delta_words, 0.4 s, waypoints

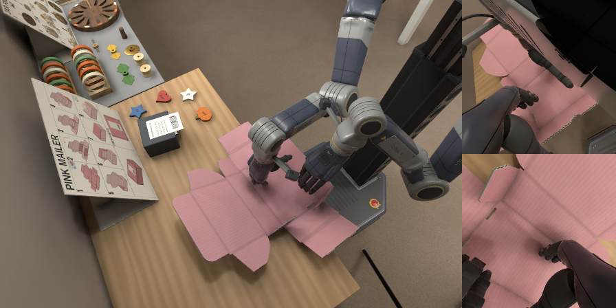R 103 779 371, 53 76 38, -64 65 -41, 96, tips 15 -12 123, 21 104 125, 4 105 125, -13 107 121, -28 104 102. L 216 727 343, 22 97 13, 83 -26 50, 96, tips 16 13 123, 21 -105 124, 4 -106 126, -12 -107 121, -28 -104 102. Base. Camera 832, -4 87 48, 100 5 0

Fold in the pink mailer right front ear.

R right 6 down 16 away 7 tipaway 3 tipright 3t500500500i499509496m501521496r500499500 L left 7 down 66 away 7 tipnear 1 ccw 3t500500500i500500500m500500500r500500500l500501501 B500500500
